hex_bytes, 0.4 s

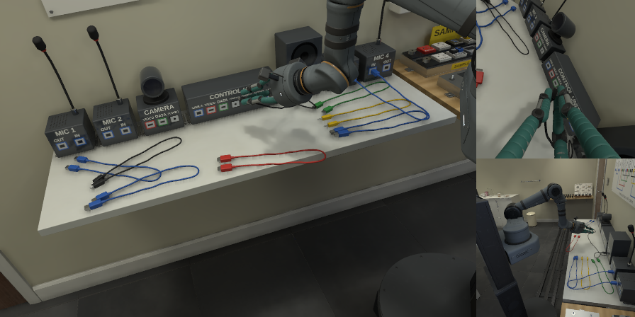R -29 509 903, -69 45 57, -34 -89 29, 15. Base. Camera 1389, -7 63 78, 99 11 0

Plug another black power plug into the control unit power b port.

7646B98457FE49E9ABF35800800800
